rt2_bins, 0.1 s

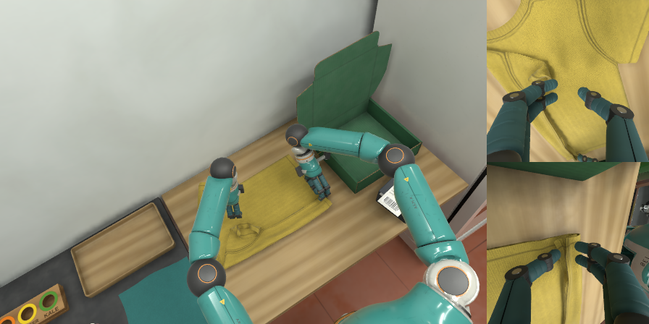R 535 -220 41, -50 0 -87, -87 1 50, 21, tips 0 -20 145, 12 18 146, -12 19 147. L 644 42 80, 1 0 -100, 85 -52 1, 30, tips 0 24 146, 12 -23 147, -12 -23 147. Base. Camera 76 184 1189, 52 -19 -83, -54 -83 -15

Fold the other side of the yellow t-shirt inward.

0 131 128 131 128 128 128 212 128 128 128 128 128 128 128 128 128 128 128 128 128 128 128 194 128 128 128 128 128 128 128 128 128 128 128 128
